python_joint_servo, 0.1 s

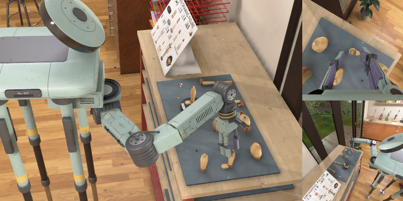R joints 72 105 -74 105 -88 101 87, 709 -190 108, 18 -24 -95, -80 -60 0, 46. Torso joints 619. Base. Camera 348 -1246 1293, 4 75 -66, 100 -5 1
arm.servo_j([1.251, 1.834, -1.283, 1.830, -1.544, 1.767, 1.517])
arm.gripper.move(0.046)
torso.move(0.619)
base.move(0.000, 0.000, 0.000)

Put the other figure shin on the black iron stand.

arm.servo_j([1.259, 1.801, -1.323, 1.845, -1.583, 1.732, 1.512])
